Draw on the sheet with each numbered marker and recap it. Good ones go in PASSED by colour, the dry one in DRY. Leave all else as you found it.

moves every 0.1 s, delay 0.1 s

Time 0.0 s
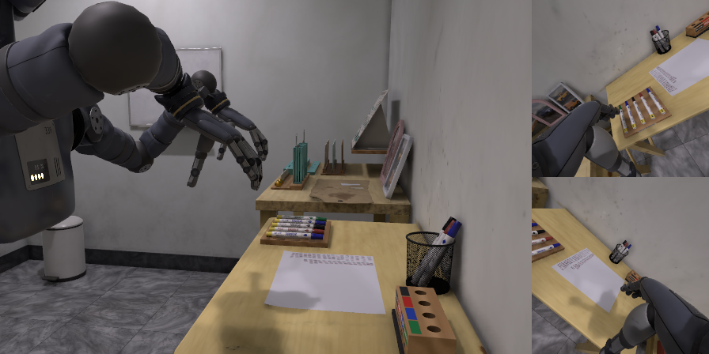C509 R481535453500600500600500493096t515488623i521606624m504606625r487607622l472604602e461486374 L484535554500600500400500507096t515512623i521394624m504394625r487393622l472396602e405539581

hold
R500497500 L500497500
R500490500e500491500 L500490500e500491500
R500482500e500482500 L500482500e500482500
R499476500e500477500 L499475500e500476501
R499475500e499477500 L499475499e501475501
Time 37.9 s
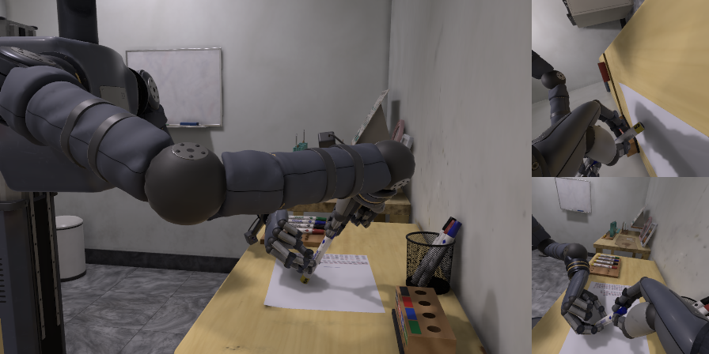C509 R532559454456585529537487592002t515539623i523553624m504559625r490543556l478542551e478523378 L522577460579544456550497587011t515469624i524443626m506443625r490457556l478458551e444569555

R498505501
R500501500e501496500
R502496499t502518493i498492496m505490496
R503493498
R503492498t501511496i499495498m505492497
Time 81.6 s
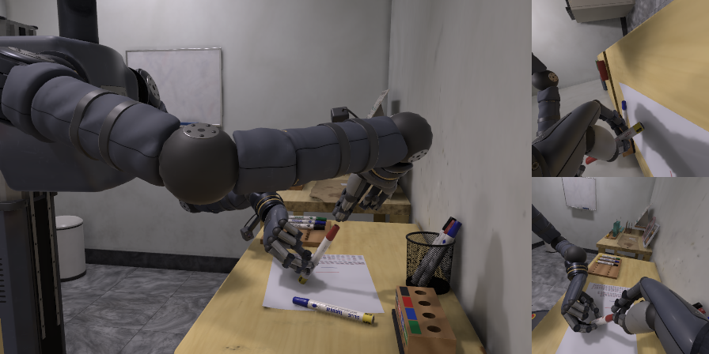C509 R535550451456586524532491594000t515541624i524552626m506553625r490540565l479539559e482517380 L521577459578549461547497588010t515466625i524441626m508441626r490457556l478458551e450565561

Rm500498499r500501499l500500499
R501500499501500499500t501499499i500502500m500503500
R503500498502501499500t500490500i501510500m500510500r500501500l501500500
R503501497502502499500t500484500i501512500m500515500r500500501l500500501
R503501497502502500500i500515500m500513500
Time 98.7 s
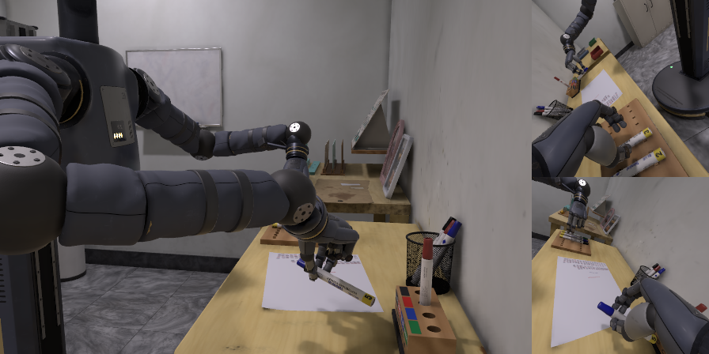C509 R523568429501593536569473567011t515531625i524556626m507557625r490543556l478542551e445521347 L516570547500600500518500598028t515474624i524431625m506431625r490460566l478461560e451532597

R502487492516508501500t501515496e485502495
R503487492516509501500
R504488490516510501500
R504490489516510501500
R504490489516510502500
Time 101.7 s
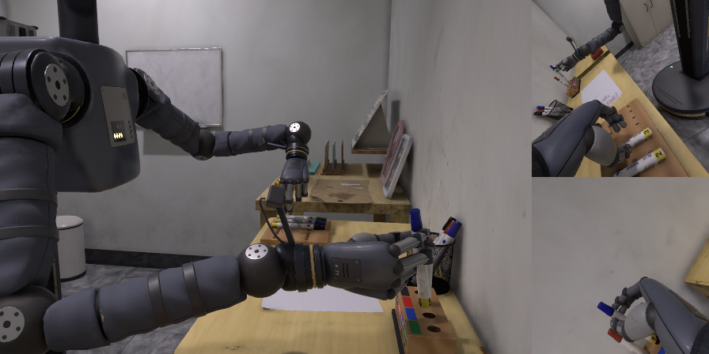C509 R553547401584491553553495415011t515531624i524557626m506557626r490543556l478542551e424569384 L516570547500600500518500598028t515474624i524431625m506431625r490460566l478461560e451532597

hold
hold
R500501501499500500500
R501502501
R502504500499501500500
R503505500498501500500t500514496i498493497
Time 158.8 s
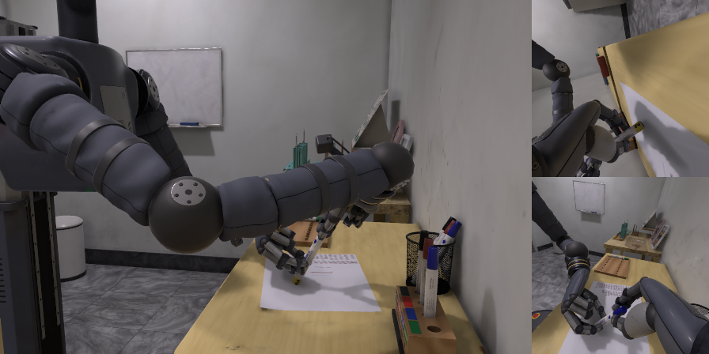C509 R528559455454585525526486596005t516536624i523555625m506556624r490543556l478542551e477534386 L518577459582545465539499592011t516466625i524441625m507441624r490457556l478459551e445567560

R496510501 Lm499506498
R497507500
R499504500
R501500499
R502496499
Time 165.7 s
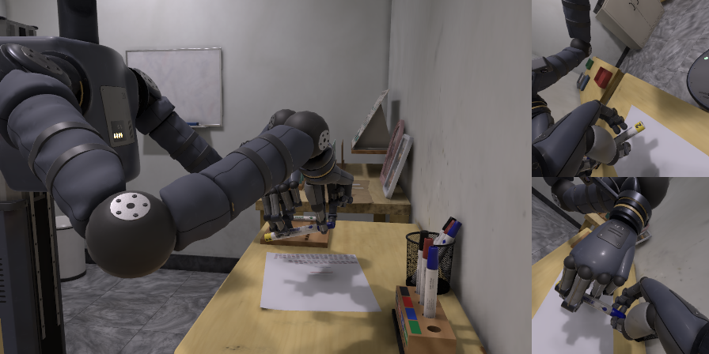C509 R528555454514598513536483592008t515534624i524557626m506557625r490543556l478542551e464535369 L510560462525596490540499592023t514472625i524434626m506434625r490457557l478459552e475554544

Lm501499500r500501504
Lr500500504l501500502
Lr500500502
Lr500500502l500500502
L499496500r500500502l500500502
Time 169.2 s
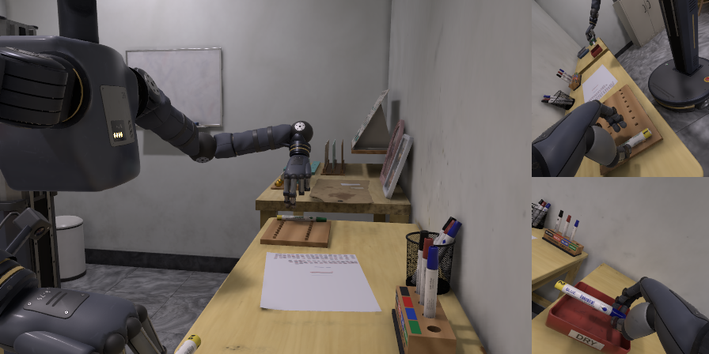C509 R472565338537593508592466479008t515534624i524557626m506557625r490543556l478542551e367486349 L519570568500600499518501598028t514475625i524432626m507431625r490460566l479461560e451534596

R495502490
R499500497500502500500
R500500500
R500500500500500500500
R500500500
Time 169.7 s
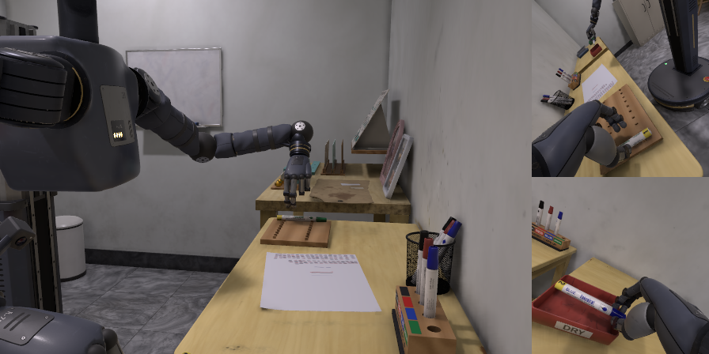C509 R470566333537593507590466472008t515534624i524557626m506557625r490543556l478542551e366486350 L519570568500600500518500598028t514475625i524432626m507431625r490460566l479461560e451533596

hold
R501500500500500501500 L500501500
R504500500501500504500 L500505500
R508502500503500507500i497488496 L500510500
R511504500504500509500 L501513500
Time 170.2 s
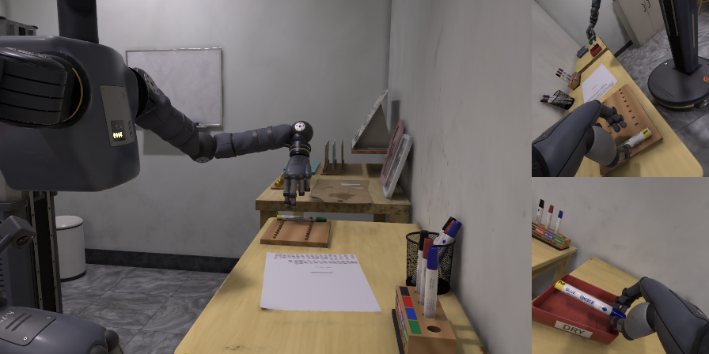C509 R470566333535593507591468473008t515534624i524557626m506557625r490543556l478542551e368484349 L519571568500600500518500598028t514475625i524432626m507431625r490460566l479461560e451534596

R512504499504500510500 L501514500
R512504499505500511500 L500514500
R512505500505501511500 L499512500501501500500
R511506500504501510500e543479494 L500510500
R511506501504500509500e539483497 L500509500500500500500t501495500i500504500m500503500
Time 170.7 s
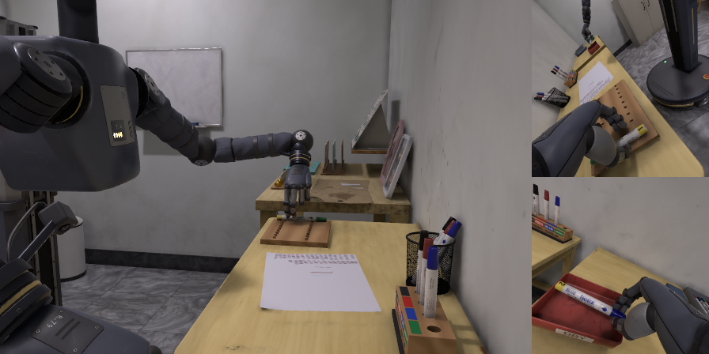C509 R475569333517597515595488470008t515534624i523557626m506557625r490543556l478542551e389470343 L519578568500600501518499598028t514475625i524432626m507431625r490460566l479461560e450536595

R509511501503500507500 L500507500t501493500i500506500m500505500
R506518500502500505500 L500505500i500506500m500505500
R503522500501500503500 L500503500t500494500i500506500m500505500
R500523500 Lt500494500i500506500m500505500
R500519500 Lt500494499i500506499m500505500
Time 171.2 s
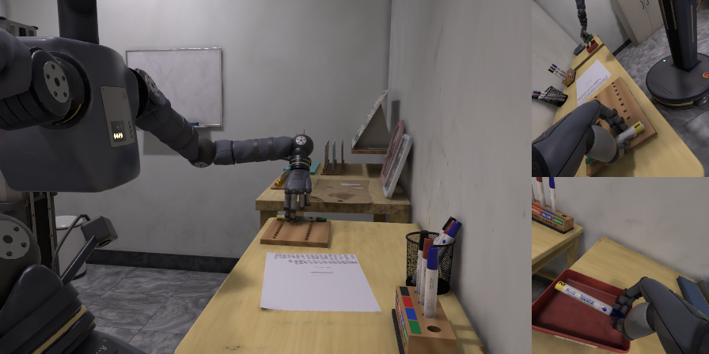C509 R479576333506598520595500470008t515534624i523557626m506557625r490543556l478542551e403469340 L519581568500600501518499598016t515469625i524439626m507437625r490460566l479461560e450537594

R500514500 Lt500497499i500501499m500505500
R500509500 Lt500491498i499504499m500502499r500500499
R500506500 Lt501485496i498507498m499504498r500500497l500500498
Lt502479493i498510497m499506496
R500502500 Lt502481493m499507496r500500497l501500497
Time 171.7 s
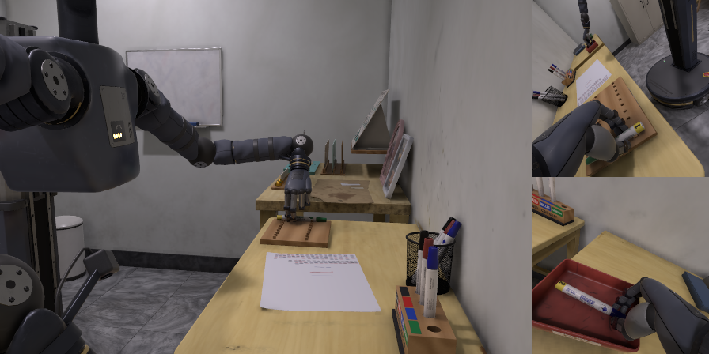C509 R479583333506598520595500470008t515533624i523557626m506557625r490543556l478542551e403475338 L519581568500600501518499598012t515467625i524440626m507440626r490460565l479461559e450537594

Li498511496m500508496r500500497
Rm500495498 Lt502482494r500500497l501499497
Rt502514496i499491497m500496499 Lt502480493i498511496m500509496r500500497
Rt501505499i500497499m500498500 L500498500t503477492i498513496m499510496r500500497l500500498
Rt500499500i500501500m500501500 L500492500t503476492r500500497l500500498
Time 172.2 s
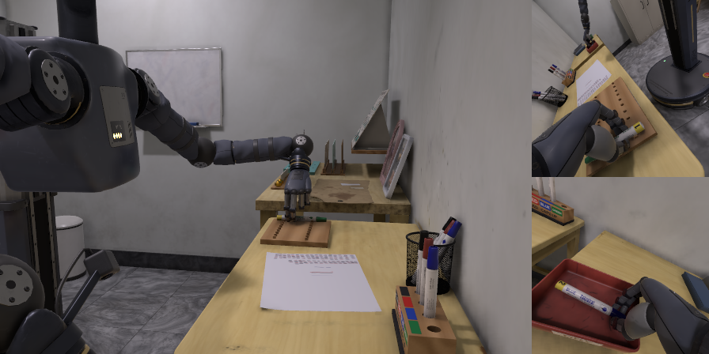C509 R479583333506598520595500470009t515533625i524557626m506556625r490543555l478542551e403475338 L519581568500600501518499598010t515466625i524441626m507440625r491460560l479460554e450537594

Rt500498500i499502500m500502500 L500484496500500499500t503476491l500500498
Rt500498500i499503500m500504500 L500479490499500497500i498513495r499499498l500499498
R499497500t500497500i500504500m500505501 L499480477498501494500
R499490500t500495500i500509500m500509501r500499502l500499501 L498485465497502491500
R500480500t500498499i500507499r500498506l501498505 L497490456496503488500m499511495r500498499l500499499
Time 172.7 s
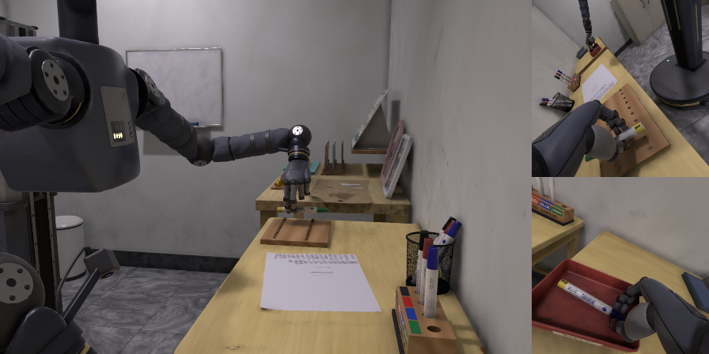C509 R479583333506598520595500470016t515529625i523560626m506560625r490543556l478542551e403475338 L519574563505600499519500598010t515466625i525441626m506440625r490460557l479460552e449536595

R501471501i500504499m500504500r500499504l500498504 L497493451496503486500
R502466504499499499500r500499506l501498504 L497494449495502486500
R505466509497498498500t500498500i501502500m500502500r500499505l500499504 L497495448495503486500
R512469519493496496500r500499505l501500504 L498495449495503486500
R519474531489494493500r500500502l501500502 L498495449495503486500
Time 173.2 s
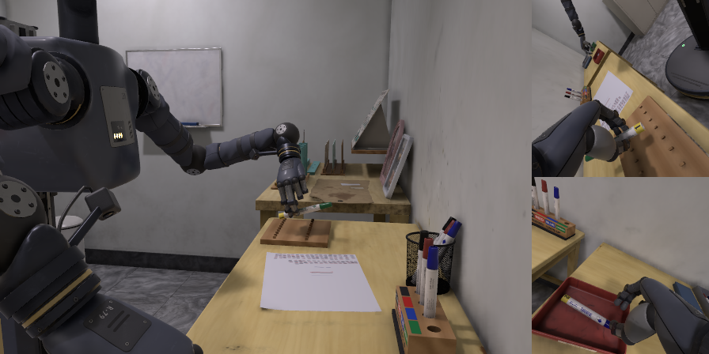C509 R481567335508598516596497472026t515526624i524568625m506567625r490540564l478539558e403462343 L519569534531595491524501597010t515466625i525442626m506440625r490458556l478459551e445543592

R526479543486492491500r500500501l500500501 L497497448495503486500
R530481549483490490500 L496498448495503485500
R532482552481489489500e504529489 L497500448495503485500
R533482553482489488500 L497502448495503485500
R532483553486489490500 L497503448495503485500
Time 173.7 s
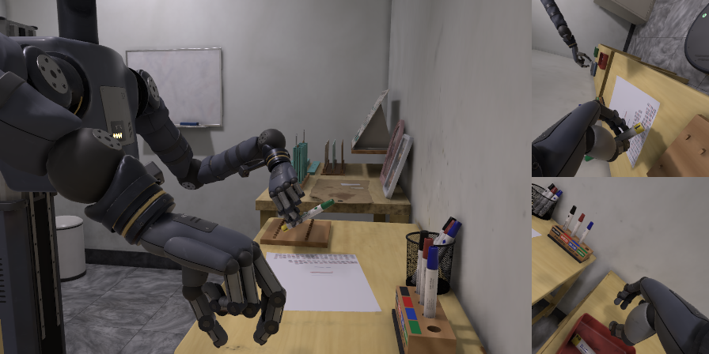C509 R496555359525596490596475493028t515525624i524568626m506568625r490540566l478539559e398469341 L519567506554582481530502595010t515466625i525442626m506440625r490458556l478459551e445552584

R529484553490489493500 L496504448495503485500
R525485555497487497500 L496504448495503486500
R523486557504486501500 L496504448495503486500e494522466
R522487556509485504500 L497504449495503485500e493521464
R521488554511484506500 L498504450495503485500e493518465
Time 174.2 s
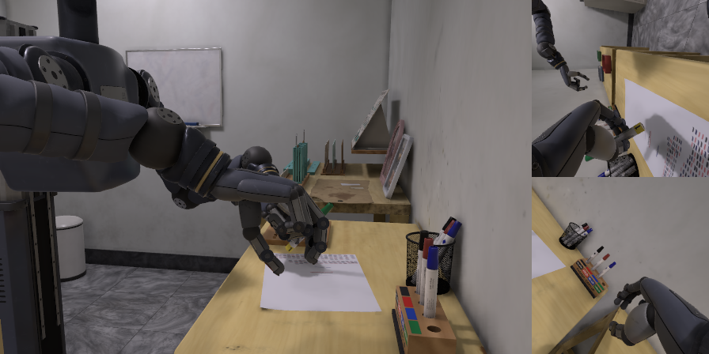C509 R511547388533594490593468516028t515525624i524568626m506568625r490540566l478539559e410494335 L518569478572563472535502594010t515466625i525442626m506440625r490458556l478459551e444564568

R519489549510482507500 L499501455496502487500
R517491544508481508500 L500498463497502490500
R516494538506480509500 L501496477498502494500t505476491i497513495r500499500
R515495533505479510500 L502495489498501497500
R514496531504478510500 L502497496
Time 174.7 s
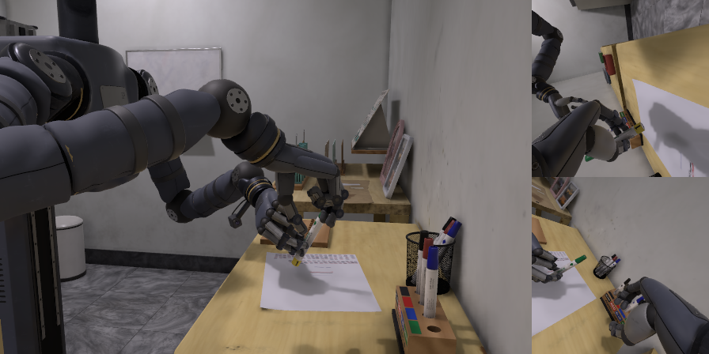C509 R519543413518598514588478543028t515525624i524568626m506568625r490540566l478539559e430518341 L518567459581548466539500592010t515466625i525441626m506440625r490457556l478459551e443570553

R514496531504478510500
R515496531504479510500
R515496531504479510500
R515496532504478510500
R514496532504478510500
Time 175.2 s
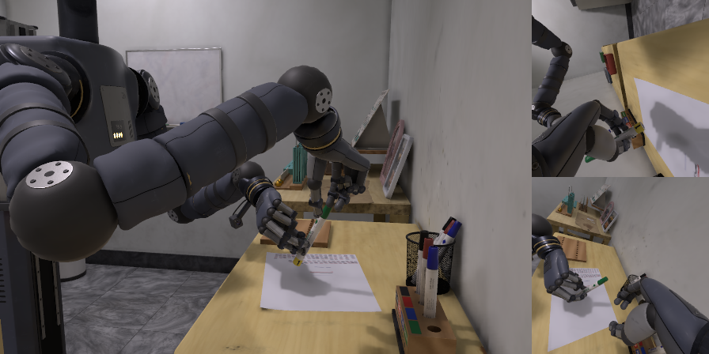C509 R526541429491597522567489573028t515525624i524568626m506568625r490540566l478539559e454525354 L519567458581547466539500592010t515466625i524441626m506440625r490457556l478459551e443570552

R514496532504479510500
R515496532504479510500
R514497531504480510500
R513497529504481509500
R510498522503486507500
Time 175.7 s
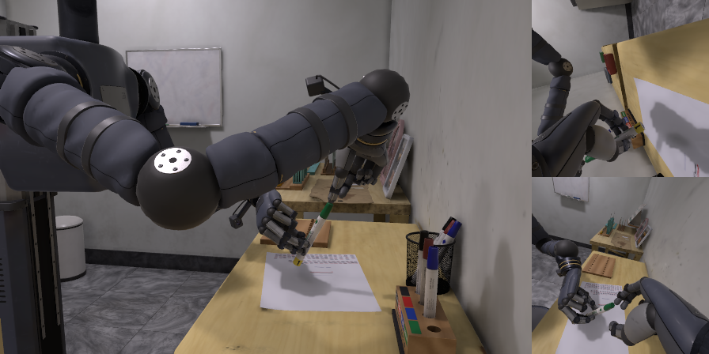C509 R532539446464591521536493593028t515525624i524568626m506568625r490540566l478539559e476524376 L519567458581547466539501592010t515466625i524441626m506440625r490457556l478459551e443570552

R507498515502491504500
R503499507501495502500
hold
hold
R497505500500501499500
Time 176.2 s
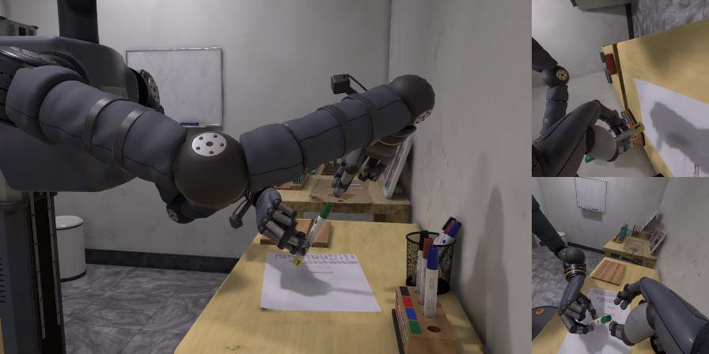C509 R535538452456588518524492597028t515525624i524568626m506568625r490540566l478539559e484520388 L519567458581547465539501592010t515466625i525441626m506440625r490457556l478459551e443570552

R494509500501501499500e494506491 Lt505470487i496517493m499513493
R492515500502502499500 Lt505469486m499514493
R490518500t500503500i500497500m500498500
R490518501501501499500t501507499i499496499m500497499 Li497518492
R492515503t500502500i500498500m500498500
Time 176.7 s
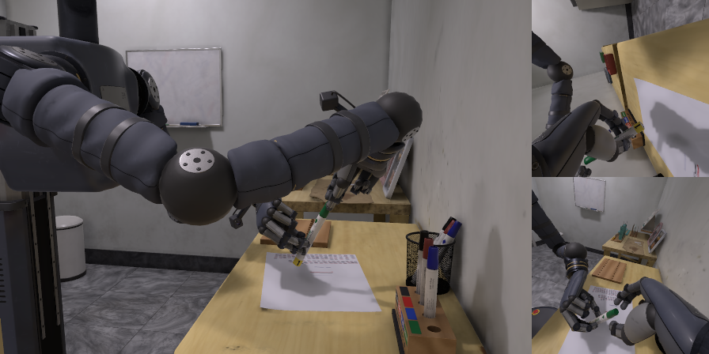C509 R531545452458588521526489596025t515527624i524567626m506567625r490540566l478539559e481525384 L519567458581547465539501592010t515466625i524441626m506441625r490457556l478459551e443570552

R494512503t500507498i499496499m500496499r500500499l501500499
R496509502t500498500i500501500m500501500r500500501l501500500
Rt500498501m500501501r500500501
R499501500i501502501
hold
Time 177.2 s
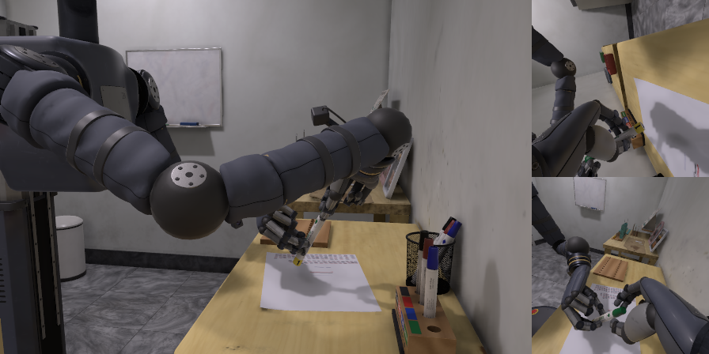C509 R529549453459589521526489596023t515528624i524566625m506566626r490540566l479539559e478529382 L519567458581547465539501592010t515466625i525442626m506441625r490457556l478459551e443570552

hold
R501500501t500505500i500495500m500495500
Rt500506500i500494500m500494500
Rt500506500i500493500m500494500
Rt500505500i500494500m500494500
Rt500505500i500493500m500494500
Rt500500499i499496499m500494499
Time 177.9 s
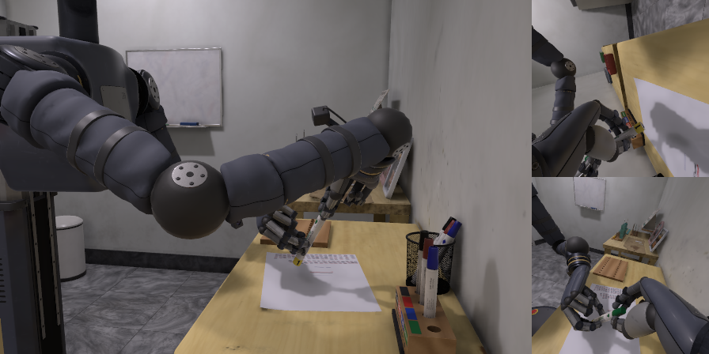C509 R529549453459589521526489596009t515534625i524559626m506559626r490540566l479539559e478528383 L519567458581547465539501592010t515466625i525442626m506441625r490457556l478459551e443570552

Rt500506498i499496498m500497498r500500499
Rt502517494i498493497m500494496r500500497l500501498
R500500500500500501500t503526490i498490496m499491495l500500497
R501498500t503526489i497488495m499489494r500500497l501500497
R501497499m499488494r500500497l501501498
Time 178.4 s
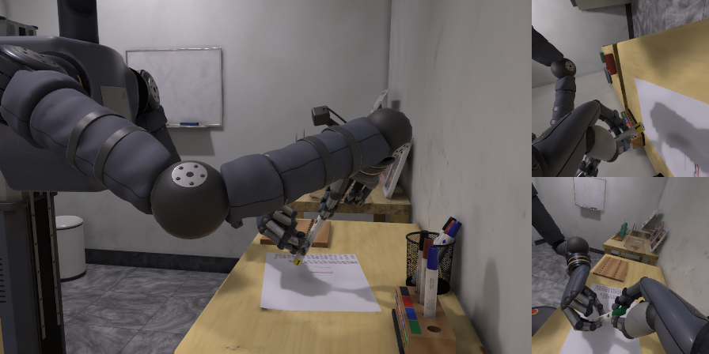C509 R529549453458588521526489596005t515536624i524556626m506556625r490540564l479539557e478528383 L519567458581547465539501592010t515466625i525442626m506441625r490457556l478459551e443570552

R502495499t503523490i497487495r500500497l501501498
R502495499r500500497l500500498
R502494499r500500497l500500498
R503494499
R503494499r500501497l500501498
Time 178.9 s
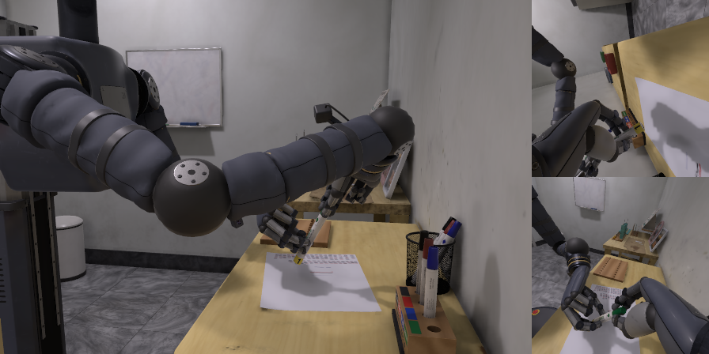C509 R529548453458588521526489596004t515537624i524556626m506556626r490540560l479540554e479528383 L519566458581547465539501592010t514466625i525442626m506441625r490457556l478459551e444570552

R503494499
R503494499
R503493499500500499500r500501499l500501499
R503493499
R503493499
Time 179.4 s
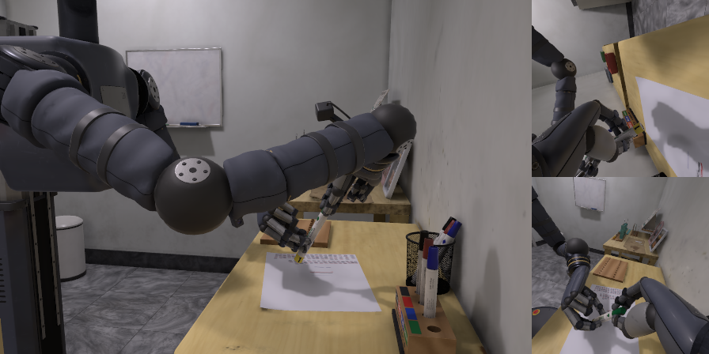C509 R530548453458588521525490596004t515537624i524556626m506556625r490541557l478541552e479527383 L519566458582546465539501592010t514466625i525442625m506441625r490457556l478459551e444570552

Rr499501499
R503493499
R503493499 Lt508468486i496518492
R502495499
R500499500
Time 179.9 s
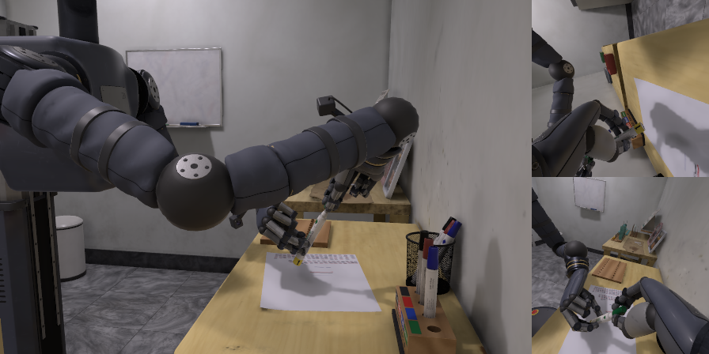C509 R531545452459589521526489596003t515537624i524556626m506556625r490542556l478542551e480526383 L519567458581547465539501592010t515466625i525442625m506441625r490457556l478459551e443570552

hold
R500500500
R500499500
hold
R500499500
hold
R501499500
hold
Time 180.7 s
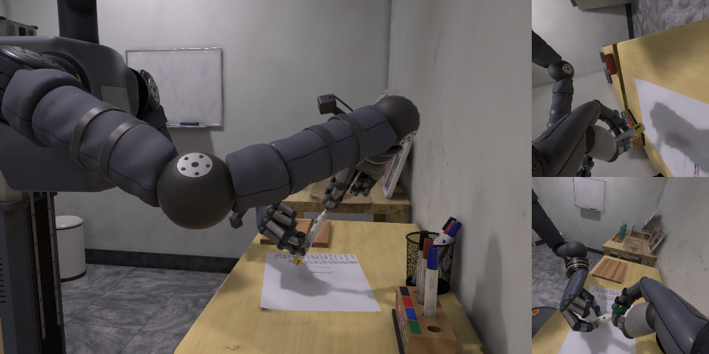C509 R531545452458588521526489596003t515538624i524556626m506556625r490542556l478542551e480526384 L519567458581547465539501592010t515466625i526443625m506441625r490457556l478459551e443570552

hold
hold
R502495499t502521492 L498502501t506471488m500511495
R504490497t502519493m500490495 L497504501t506473489i495517493m500510495
R506487496i497488495 L498502501500499504500t505474490i495516494m500509496
R505488496500502500500t502519493m500491495 L501498501499498509500t505475491i495515494
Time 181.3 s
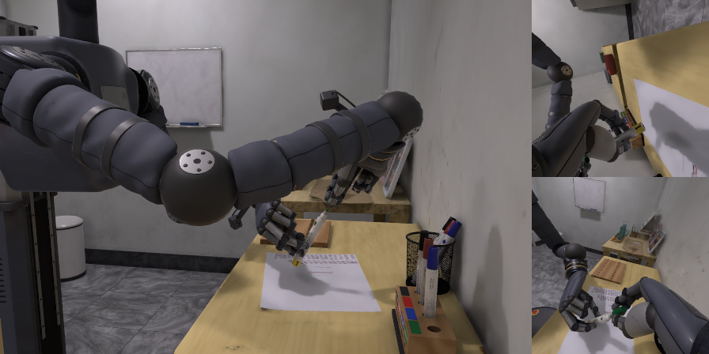C509 R532543452458588521526489596004t515537624i524556626m506556625r490542556l478542551e481524384 L518568459581547465539501592010t516467625i526443625m507441625r490457556l478459551e443570553

R503494492500507500500t502519493 L503494501498497516500t505476491i495515494m499508497
R501501487499511501500t502518493i497490496 L504493501497495522500i496514494e514500484
R499506484499514501500 L504491501496494526500t505477492m499507497e516499481
R498508484500516501500m499492496 L504490501496494527500t504477492i498514495
R498508485500516500500 L505490502496494527500
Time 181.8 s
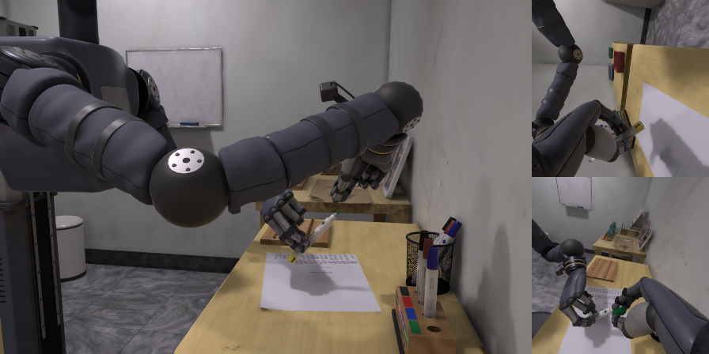C509 R534541447461588526539491592004t515537624i524556626m506556625r490542556l478542551e478525378 L519566459565569468530516594010t516467625i523441626m507441625r490457556l478459551e448570547

R498508486499515500500 L506491502496494528500e524490493
R498507487499513501500 L506492502496494528500t504478492e526487499
R498506490500511501500 L506492503497494528500
R499504495500506500500 L506495503497494528500e520488499
L506497502496494527500e518488503
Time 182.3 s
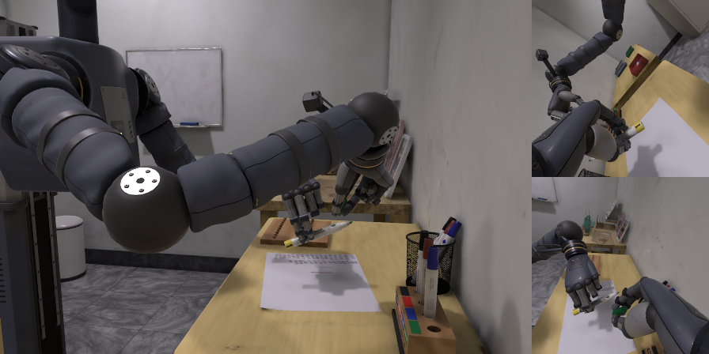C509 R533545440468588534561492578004t515537624i524556626m505556625r490542556l478542551e468528368 L520562461527591467507532594010t516467625i524441626m507441625r490457556l478459551e460565543

R500500500 L506501503496494527500
L505503504496494528500
L505505503496494528500e508494499
L505505503496494527500e509492504
L506506504496493527500e507495501
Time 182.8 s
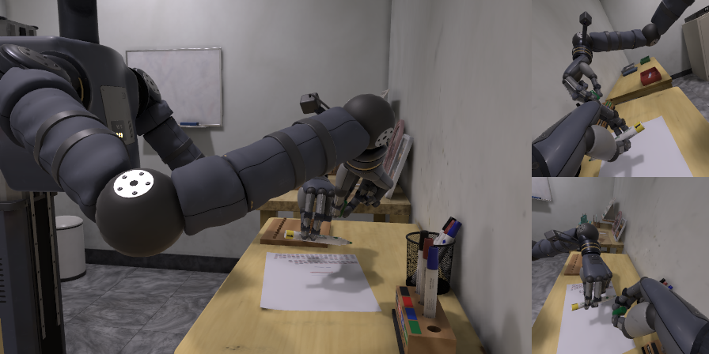C509 R533545440469588535563492578004t515537624i524556626m505556625r490542556l478542551e468529368 L521563462483590461478535591010t516467625i524441626m507441625r490457556l478459551e467561543

L505506504496493527500t503478492
L504506503496494526500
L503506502497495524500e506495502
L503505502498496519500e506494506
L503503503499497512500
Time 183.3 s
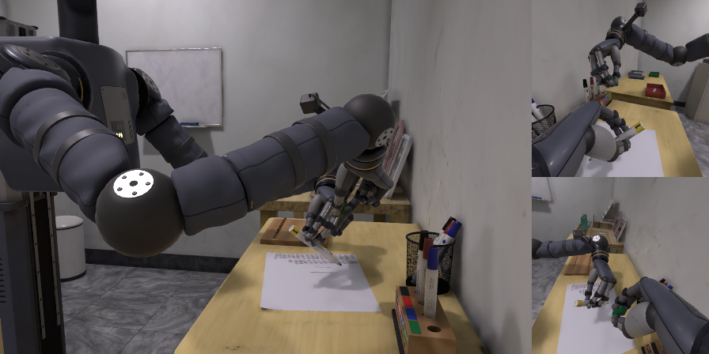C509 R533545439469588535563492578004t515537624i524556626m505556625r490542556l478542551e468529368 L522565463448570451453525585010t516467625i524442626m507441625r490457556l478459551e470559542

L501501501499499506500
hold
L499500499
hold
hold
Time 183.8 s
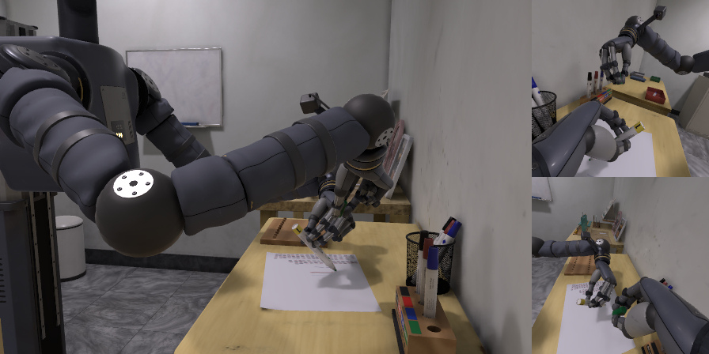C509 R533545439469588535563492578004t515537624i524556626m505556625r490542556l478542551e468529368 L523566463441563449449520584010t516467625i524442626m507441625r490457556l478459551e471558543

hold
L500504500499500499500
L500507501
L498509501499501500500
L495509501499501500500
L490507501
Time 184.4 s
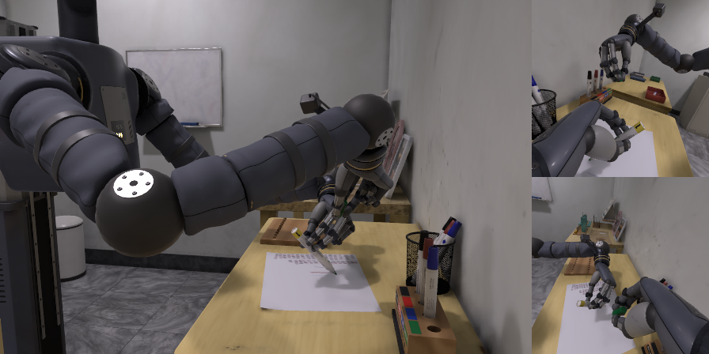C509 R533545440469588535563492578004t515537624i524556626m505556625r490542556l478542551e468529368 L523568464441563448449521584010t516467625i524442626m507441625r490457556l478459551e470558543

L485503501
L483500501
L482500501
Rt501517494i498489496 L482500501
L481500501
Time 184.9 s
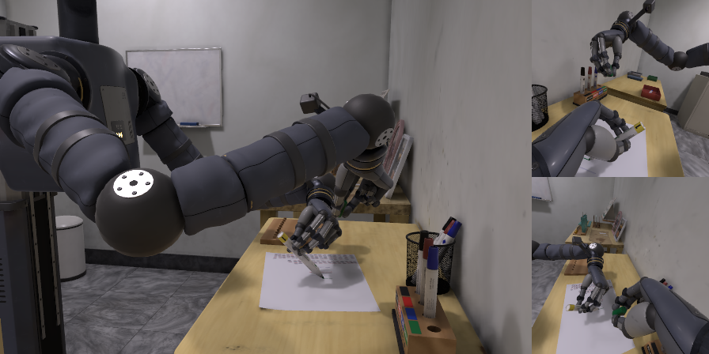C509 R533545440469588535563492578004t515537624i524556626m505556625r490542556l478542551e468529368 L515570464441562448450522584010t516467625i524442626m507441625r490457556l478459551e464562546

L483498501
L485495501499501499500
L491489500500501497500t502478492
L496486499501502493500
L501488498502503485500
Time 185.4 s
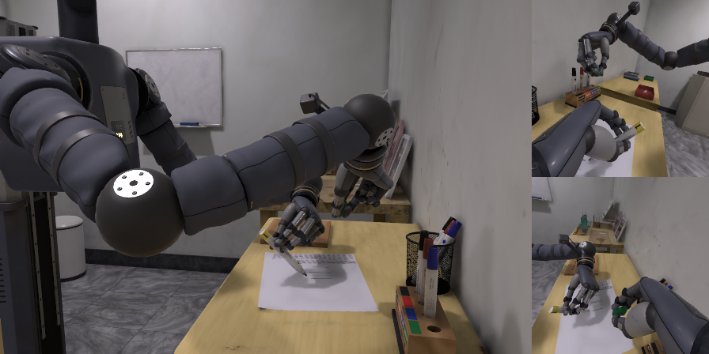C509 R533545440469588535563492578004t514537624i525556626m505556625r490542556l478542551e468529368 L507568464442564449451523584010t516467625i524442626m507441625r490457556l478459551e459565549

L502493497503505477500
L503497496504506472500
L503499496504506471500
L503500496504506471500
L502500496504506470500
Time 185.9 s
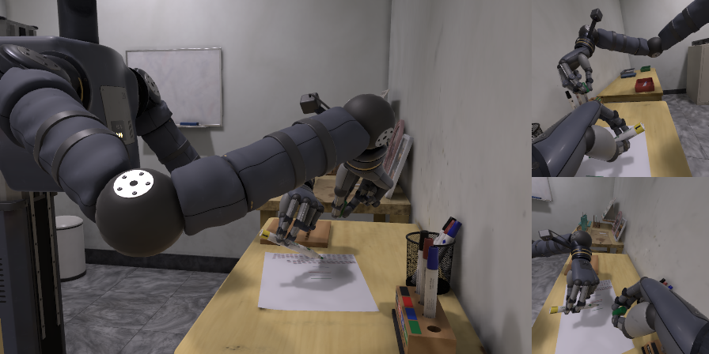C509 R533545440469588535563492578004t514537624i525556626m505556625r490542556l478542551e468529368 L509565463469585457470534589010t515466625i524442626m507440625r490457556l478459551e462563551

L502500497504506470500
L502501497504505470500
R500501502501499499500 L502503497504505470500
R499502504503497499500 L502504496504506470500t504478493
R499503507506494497500e500505504 L502506497504506471500
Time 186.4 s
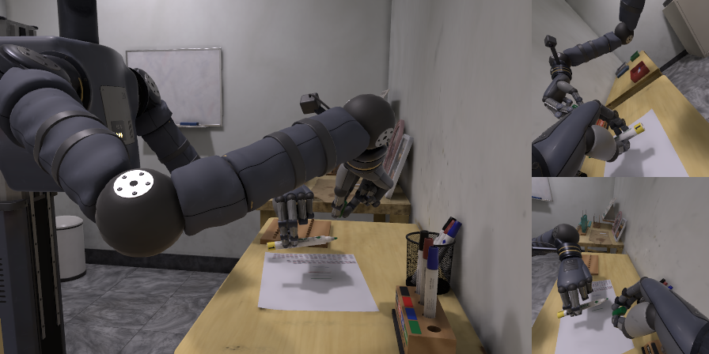C509 R533545440469588535562491578004t514537624i525556626m505556625r490542556l478542551e468529368 L512566461516592465500535594010t515466625i524442626m507440625r490457556l478459551e460562554

R499504510509491496500t502517494e501508507 L503508497504506471500
R499506512510490495500i497489496e502511510 L503510497504506470500
R499506513511490495500 L503510497505506470500
R500506513511490495500 L503511497505506470500
R499507512509490495500 L503511497504506471500
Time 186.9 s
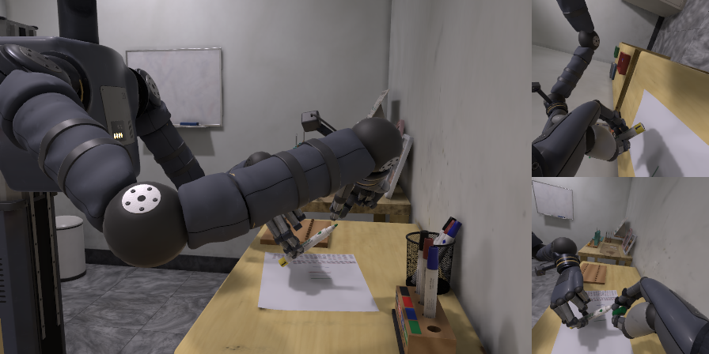C509 R532547445469584544548474584004t514537624i524556626m505556625r490542556l478542551e468534372 L516570460559574468526520595010t515467625i524442626m507441625r490457556l478459551e454564558

R498508510507493496500 L502512498503505476500
R497508509505495498500 L502512499502504481500
R498507506 L501511499501502489500
R499505504 L501509500501501495500
hold
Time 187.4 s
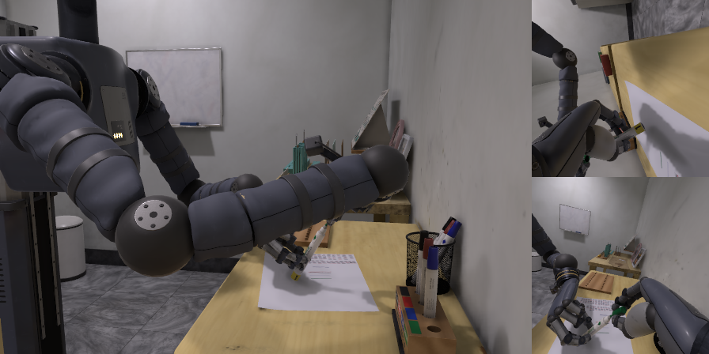C509 R531551451468581550537462585004t514537624i524556626m505556625r490542556l478542551e469538378 L518575459581548466538502593010t515467625i524442626m507441625r490457556l478459551e449565562

R499501500t503518494i497488495m501493497 L500502500
Lt505478492
hold
R500501500500500499500
R498504500501501498500 L500501500
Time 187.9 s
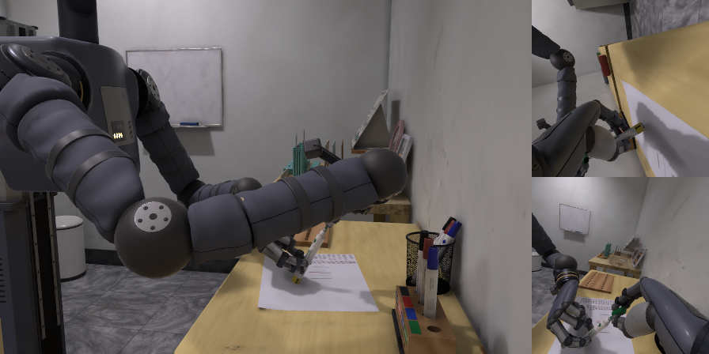C509 R531552451468581550537462585004t515536624i524555626m507556626r490542556l478542551e469539378 L518576459581547466538500592010t516467625i524442626m507441625r490457556l478459551e449565563

R495507499502502496500 L500502500
R494508499
R496507500501501499500 L499501500
R497506500
R496505499
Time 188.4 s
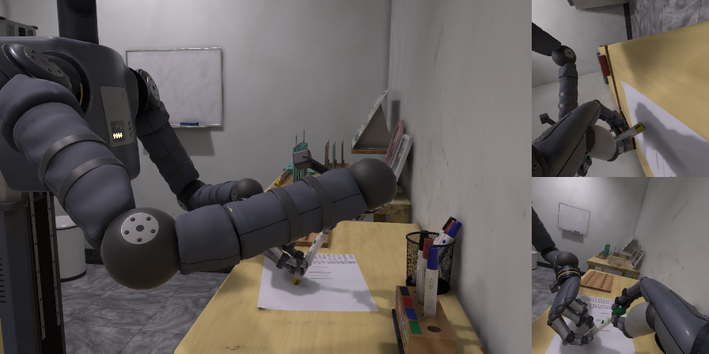C509 R529555451472581552537459583004t515536624i524555626m507556626r490542556l478542551e465542376 L518577458581547466538501592010t516466625i524442626m507441625r490457556l478459551e449565563

R497504499
R498504501
R499504503499499500500
R500503504498498501500
R501501504495497503500
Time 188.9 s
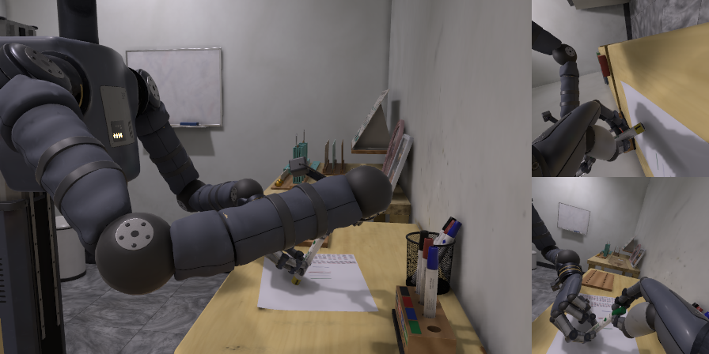C509 R528558451472581552537459584004t515536624i524555626m507556626r490542556l478542551e464543376 L518577458581547466538501592010t515466625i524442626m507440625r490457556l478459551e449565563

R502501504492495504500
R502501505490493506500
R501502505489493507500
R501501504489494506500
R501501502490495505500
